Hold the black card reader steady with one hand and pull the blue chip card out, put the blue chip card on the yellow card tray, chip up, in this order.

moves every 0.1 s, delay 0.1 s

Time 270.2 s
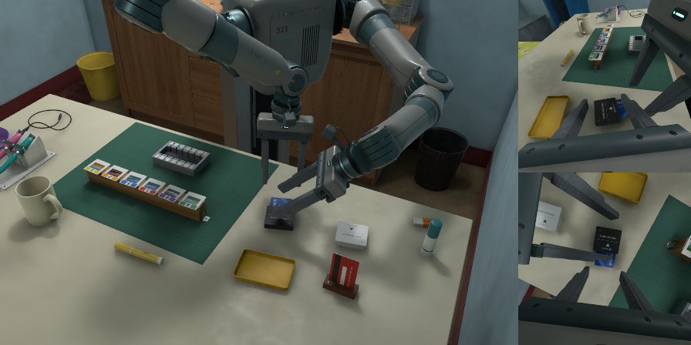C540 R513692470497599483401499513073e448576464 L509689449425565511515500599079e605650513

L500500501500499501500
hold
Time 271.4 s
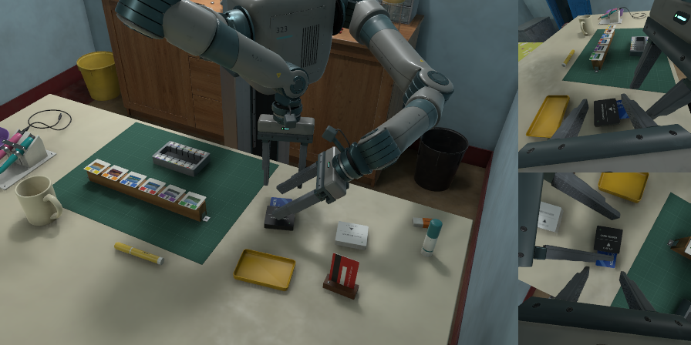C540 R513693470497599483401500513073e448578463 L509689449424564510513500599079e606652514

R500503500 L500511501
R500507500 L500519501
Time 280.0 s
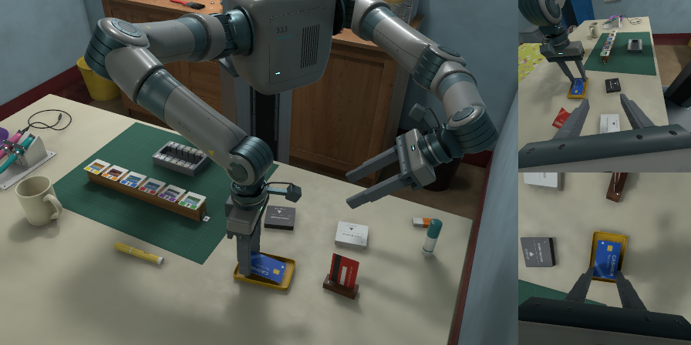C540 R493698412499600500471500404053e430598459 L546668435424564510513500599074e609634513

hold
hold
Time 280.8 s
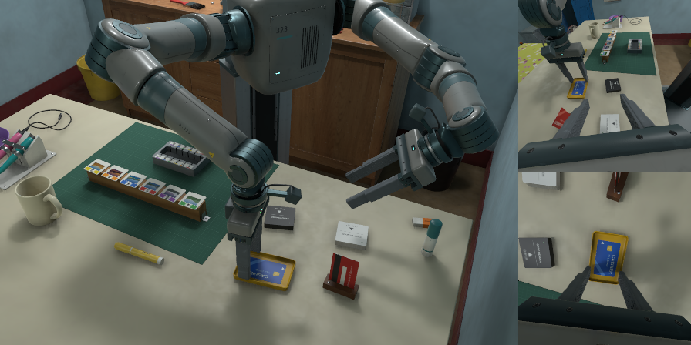C540 R493699412499600500471500404066e431598459 L546668435424564510513500599074e609634513

R500493502
R500485502
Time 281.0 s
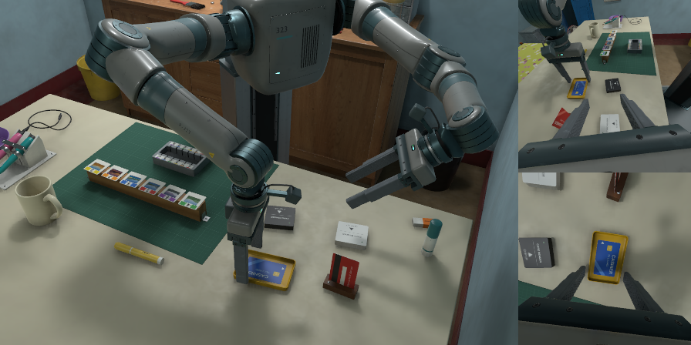C540 R493699412499600501471500404090e431598459 L546668435424564510513500599074e609634513

R500470503
R500458504
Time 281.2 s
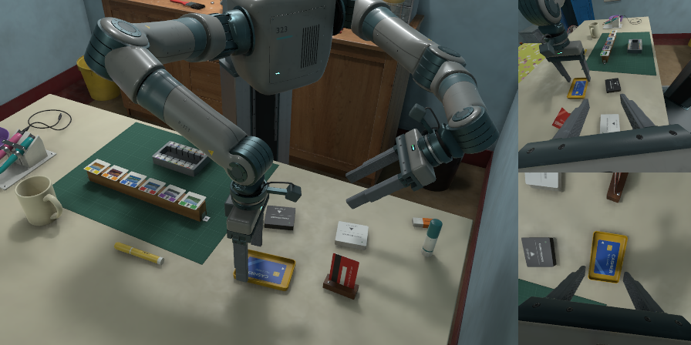C540 R493697412500600501471500404090e430598459 L546668435424564510513500599074e609634513

R500448505
R499445506
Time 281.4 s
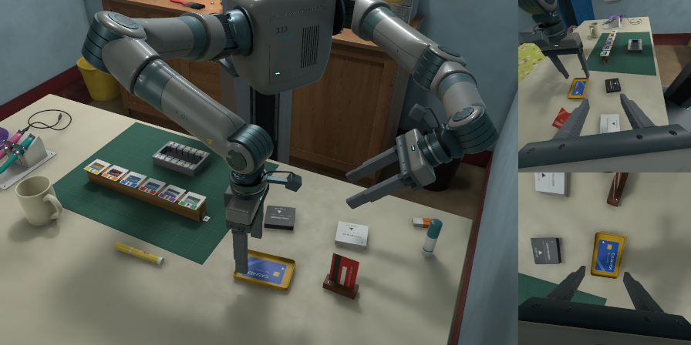C540 R493689412500600500471500404090e429595460 L546668435424564510513500599074e609634513

R499448507
R499455507
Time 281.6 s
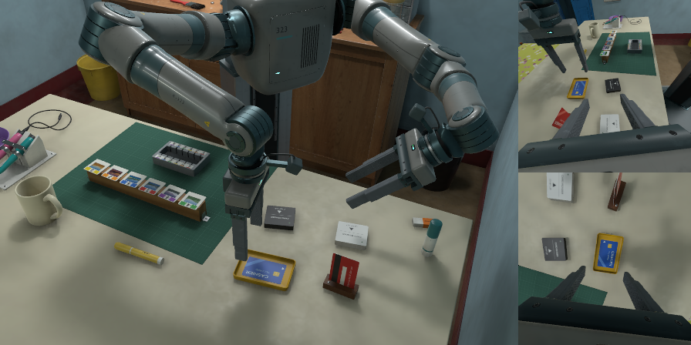C540 R493680413500600500471500404090e428591462 L546668435424564510513500599074e609634513

R500467506
R500477505
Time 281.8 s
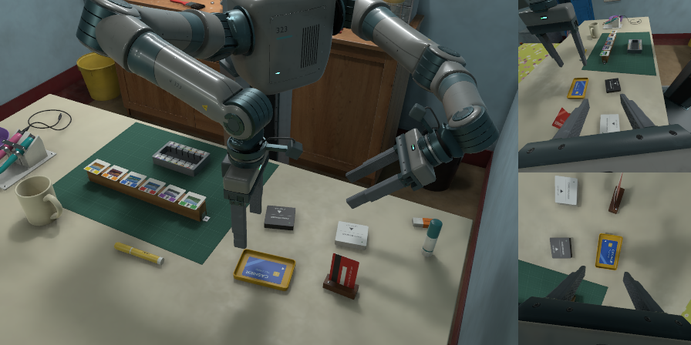C540 R493673414500600500471500404090e427588464 L546668435424564510513500599074e609634513

hold
R500493503
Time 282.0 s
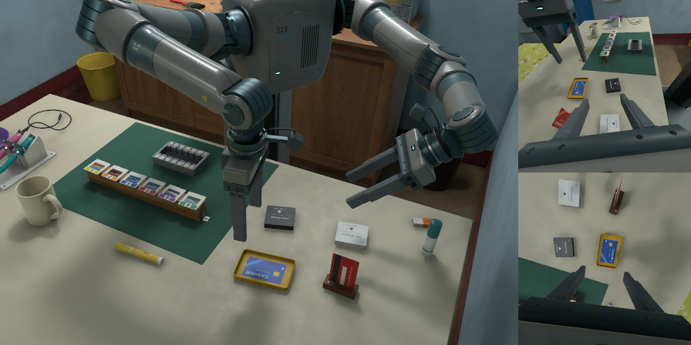C540 R493670414500600500471500404090e427586465 L546668435424564510513500599074e609634513

hold
hold
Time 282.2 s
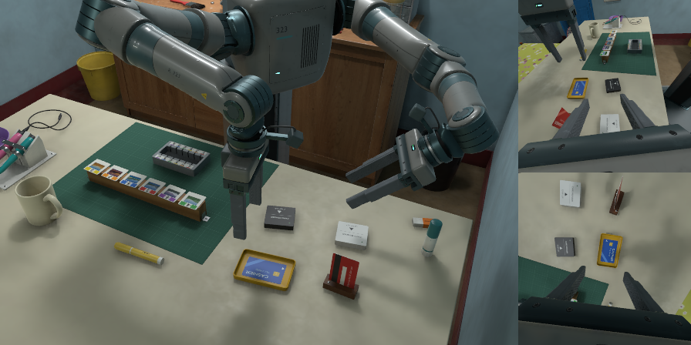C540 R493669415500600501471500404090e427586466 L546668435424564510513500599074e609634513

hold
hold
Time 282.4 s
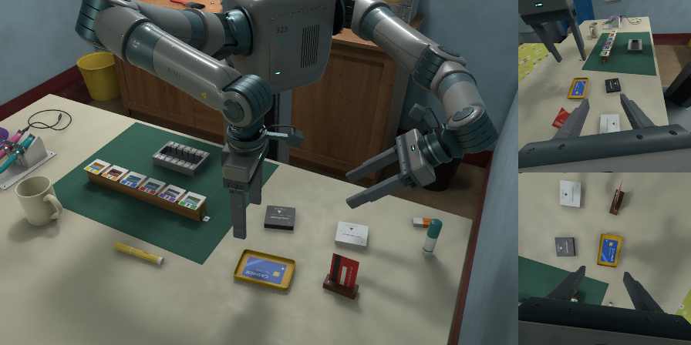C540 R493669415500600501471500404090e427586466 L546668435424564510513500599074e609634513

hold
hold
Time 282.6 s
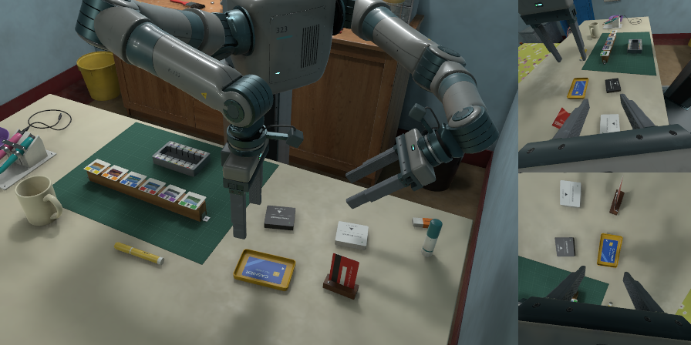C540 R493669415500600501471500404090e427585466 L546668435424564510513500599074e609634513

hold
hold
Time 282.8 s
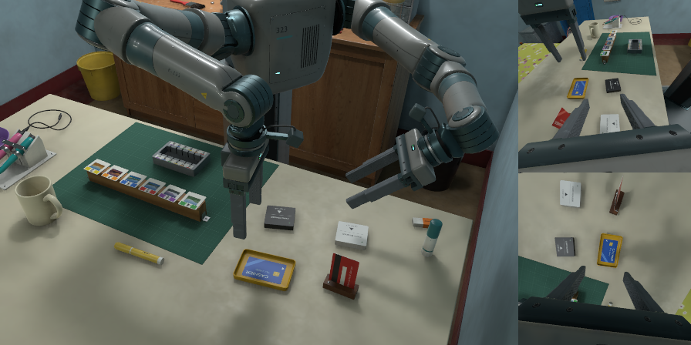C540 R493669415500600501471500404090e427585466 L546668435424564510513500599074e609634513

hold
hold
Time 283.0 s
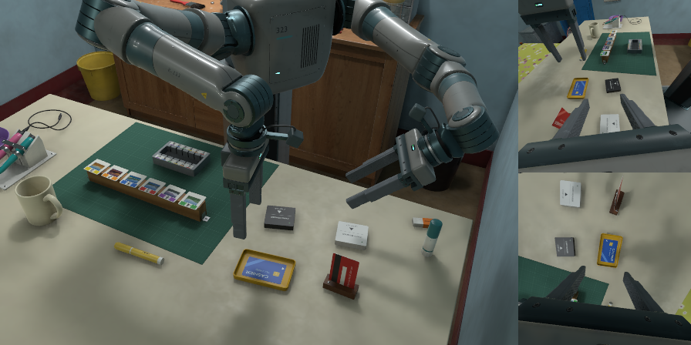C540 R493669415500600501471500404090e427586466 L546668435424564510513500599074e609634513

done
